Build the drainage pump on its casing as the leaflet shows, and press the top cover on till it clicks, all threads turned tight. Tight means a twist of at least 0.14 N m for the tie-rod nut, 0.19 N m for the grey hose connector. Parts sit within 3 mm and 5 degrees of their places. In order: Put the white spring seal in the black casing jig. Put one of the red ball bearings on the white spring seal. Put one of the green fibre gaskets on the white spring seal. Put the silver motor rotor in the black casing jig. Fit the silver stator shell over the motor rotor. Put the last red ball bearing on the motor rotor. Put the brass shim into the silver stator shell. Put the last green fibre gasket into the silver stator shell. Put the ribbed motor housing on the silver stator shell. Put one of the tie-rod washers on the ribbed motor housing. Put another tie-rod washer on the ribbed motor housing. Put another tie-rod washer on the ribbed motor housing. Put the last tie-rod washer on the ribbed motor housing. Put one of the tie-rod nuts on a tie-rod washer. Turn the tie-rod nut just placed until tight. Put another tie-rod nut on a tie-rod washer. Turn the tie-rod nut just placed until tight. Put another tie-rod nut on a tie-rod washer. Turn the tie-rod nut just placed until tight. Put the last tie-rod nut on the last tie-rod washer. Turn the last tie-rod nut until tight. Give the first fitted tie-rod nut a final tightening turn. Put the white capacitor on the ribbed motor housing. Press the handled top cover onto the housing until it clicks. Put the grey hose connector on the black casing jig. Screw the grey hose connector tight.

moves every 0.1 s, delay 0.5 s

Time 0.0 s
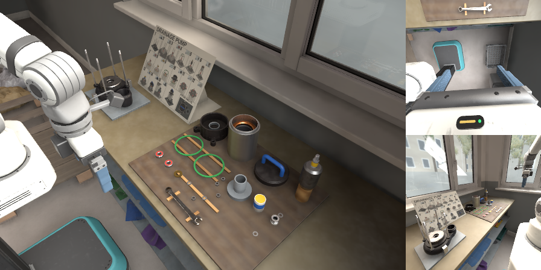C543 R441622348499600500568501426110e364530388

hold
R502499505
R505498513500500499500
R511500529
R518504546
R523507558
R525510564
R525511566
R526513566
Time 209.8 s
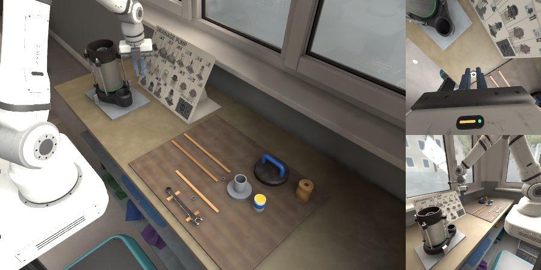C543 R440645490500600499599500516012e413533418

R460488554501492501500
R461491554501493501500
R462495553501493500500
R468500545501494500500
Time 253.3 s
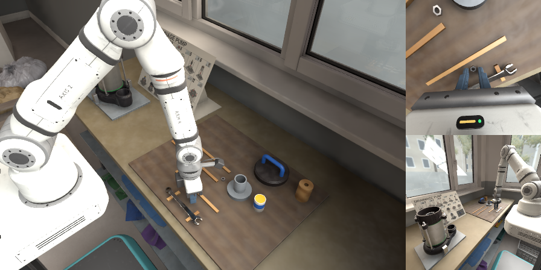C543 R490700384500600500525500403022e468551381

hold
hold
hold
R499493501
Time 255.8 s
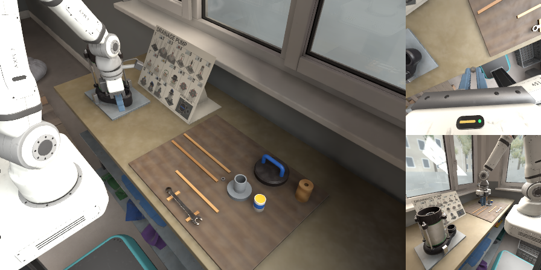C543 R428654449501600499534499406013e405523395

R462482559501498501500
R463484559500498501500
R464485559500498501500
R465487560501497501500
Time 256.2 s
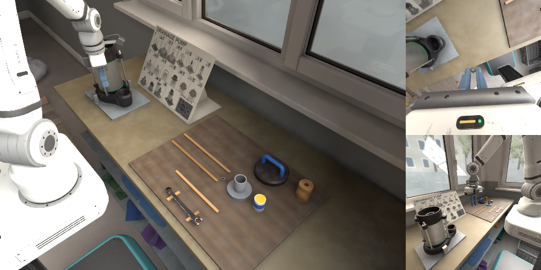C543 R410644472501600499537499407013e400524403

R466490560
R468493558501498500500
R474499550
R480504540500498500500
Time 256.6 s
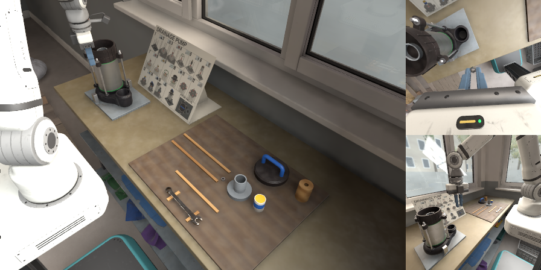C543 R393636500501600499540499408013e394533421

R488509526
R493512515
R497510505
R499507501
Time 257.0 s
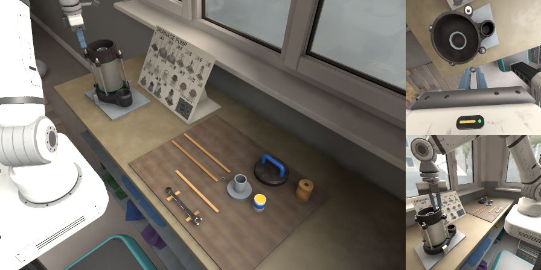C543 R379632525501600500543499410013e388546439

hold
hold
hold
R501505499
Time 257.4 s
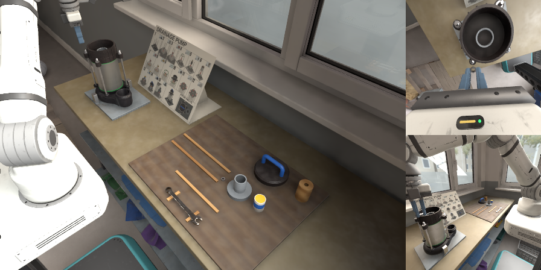C543 R374635535501600499544499410013e386553446

R502511499
R501514500
R500515500
R500512500
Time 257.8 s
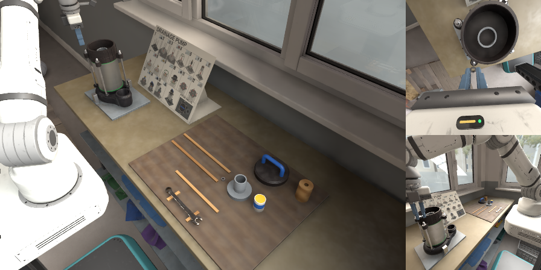C543 R374637535500600500544499410013e385554446

R500508499
hold
R500502500
hold
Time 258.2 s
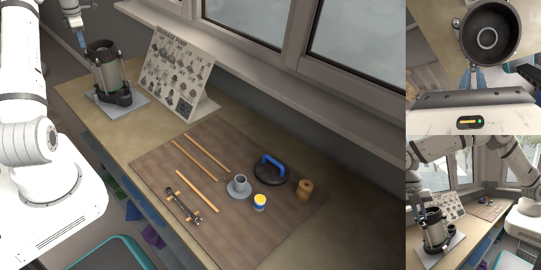C543 R374641535500600500544499410013e386554447

hold
R500502500501494500500
R500505500501493500500
R500504500500515501500
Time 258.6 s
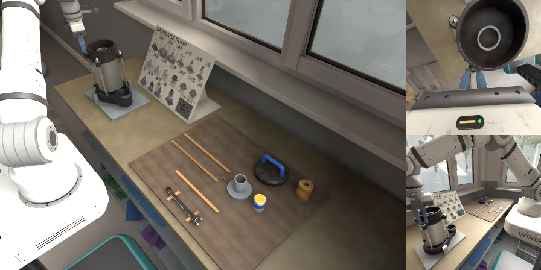C543 R374645535500600500544499410013e385555448

R500502502499541501500
R500500502500554501500
R501500503500556500500
R501500502500556500500
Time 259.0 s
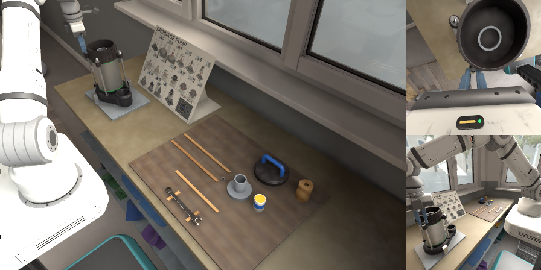C543 R374645535500600500547500412013e385555448

R501500502500549500510
R501500500500510500505
R500500499500468500500
R499500498500448500500
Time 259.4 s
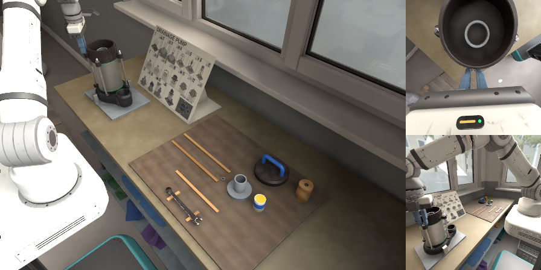C543 R374646535500600500502500400013e386556448

R499500497500444499500
R500500497501443499500
R501499498500451500492
R501499500500490500500
